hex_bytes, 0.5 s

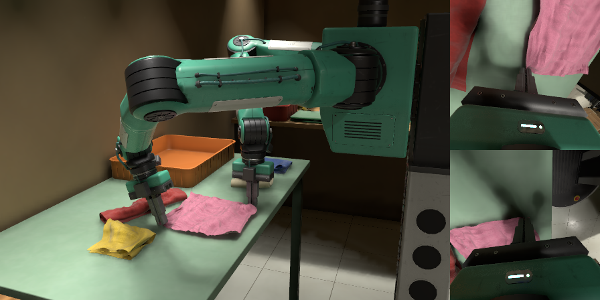R 76 470 1187, -1 100 -1, 93 0 -37, 2. L -169 466 1058, 30 94 -13, 88 -33 -35, 2. Base. Camera 489, 0 26 97, 100 1 0

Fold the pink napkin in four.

85987E7F97E97F0803F7E7FC7FC7FD800800800F81800800800
